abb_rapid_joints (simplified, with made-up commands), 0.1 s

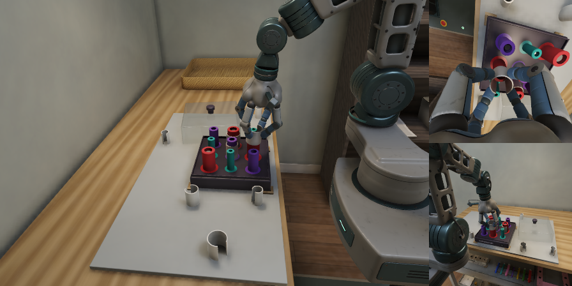R joints 88 -88 -5 132 6 47 28, 357 -192 151, 11 -7 -99, 83 -54 13, 39, tips 0 -28 157, 31 0 157, 0 29 157, -27 0 157. Torso joints 577. Base. Camera 370 536 552, 12 -84 -52, -99 -12 -4
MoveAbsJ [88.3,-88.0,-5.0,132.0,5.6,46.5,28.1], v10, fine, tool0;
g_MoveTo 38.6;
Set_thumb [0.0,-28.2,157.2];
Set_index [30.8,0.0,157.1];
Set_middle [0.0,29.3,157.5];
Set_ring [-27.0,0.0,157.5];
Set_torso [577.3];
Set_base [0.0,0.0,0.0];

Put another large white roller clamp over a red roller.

MoveAbsJ [87.1,-81.7,2.3,128.1,0.2,48.4,27.1], v300, fine, tool0;
g_MoveTo 23.1;
Set_thumb [0.0,-22.9,155.3];
Set_index [23.4,0.0,154.9];
Set_middle [0.0,20.2,154.4];
Set_ring [-17.9,0.0,154.6];
